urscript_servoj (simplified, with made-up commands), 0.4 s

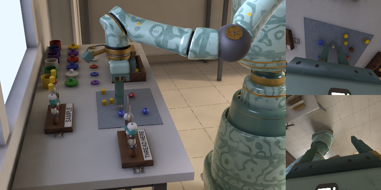R joints 2 120 20 136 -88 90 -157, 334 -307 277, 0 0 -100, 0 -100 0, 110. L joints 53 41 -36 80 95 -123 68, 546 364 38, 1 0 -100, 12 -99 0, 26. Torso joints 282. Camera 501 1329 520, -2 -90 -44, -100 2 -1
right: servoj([0.0281, 2.0998, 0.3532, 2.3685, -1.5374, 1.5790, -2.7390])
right: rq_move(0)
left: servoj([0.9165, 0.7152, -0.6246, 1.3897, 1.6666, -2.1517, 1.1914])
left: rq_move(194)
set_torso([0.282])

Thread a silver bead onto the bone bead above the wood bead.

left: servoj([0.9065, 0.7093, -0.6228, 1.3804, 1.6466, -2.1327, 1.1745])
left: rq_move(199)
